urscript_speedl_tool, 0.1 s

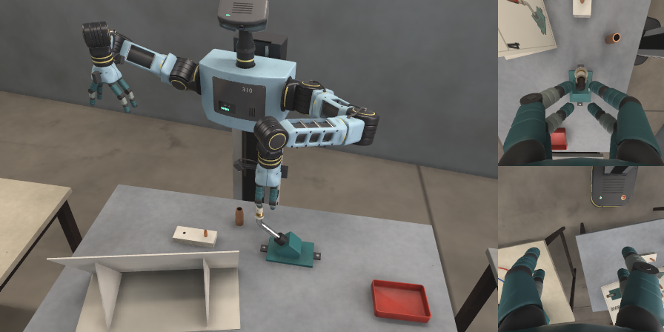R -426 645 1102, 0 100 0, 94 0 -35, 112, tips 19 -66 131, 19 66 131, -19 66 131, -19 -66 131. L 57 760 782, 0 100 0, 16 0 99, 21, tips 19 19 130, 19 -18 131, -19 -18 131, -19 18 131. Base. Camera 972, 1 63 77, 100 -1 0

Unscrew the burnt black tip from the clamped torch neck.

speedl(in_tool([0.000, 0.000, 0.000, 0.00, 0.00, 0.00]), a=5) # right
rq_move(0) # right
set_thumb([0.000, 0.000, 0.000]) # right
set_index([0.000, 0.000, 0.000]) # right
set_middle([0.000, 0.000, 0.000]) # right
set_ring([0.000, 0.000, 0.000]) # right
speedl(in_tool([-0.001, 0.002, 0.007, 0.00, 0.00, 0.00]), a=5) # left
rq_move(205) # left
set_thumb([0.000, 0.000, 0.000]) # left
set_index([0.000, 0.000, 0.000]) # left
set_middle([0.000, 0.000, 0.000]) # left
set_ring([0.000, 0.000, 0.000]) # left
set_base([0.000, 0.000, 0.00])
